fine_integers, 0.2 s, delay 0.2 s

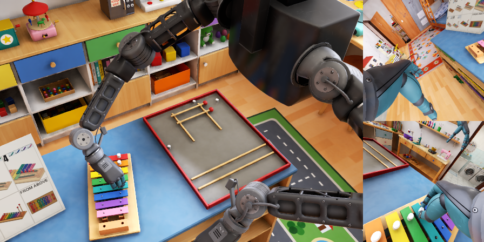R 501 -129 62, -17 -1 -99, -26 97 4, 2, tips 15 33 124, 16 57 126, 7 45 62, -10 43 55. L 429 319 239, 0 0 -100, -100 0 0, 96, tips 15 12 123, 21 -106 124, 4 -106 125, -13 -107 122. Camera 716 664 1171, -36 -61 -71, -86 50 1
50135,-12937,6157,3926,-29463,-217,241,1530,3346,12427,1592,5676,12552,654,4499,6242,-1007,4308,5548,42886,31854,23886,22220,-22204,-14,9600,1506,1197,12309,2109,-10564,12424,396,-10618,12530,-1255,-10689,12154

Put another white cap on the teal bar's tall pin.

50139,-12952,6181,3921,-29463,-210,541,1529,3042,12425,1599,6016,12569,651,4496,6223,-1004,4270,5568,42896,31854,23890,22217,-22208,-21,9600,1505,1196,12310,2111,-10563,12424,395,-10617,12530,-1256,-10689,12155
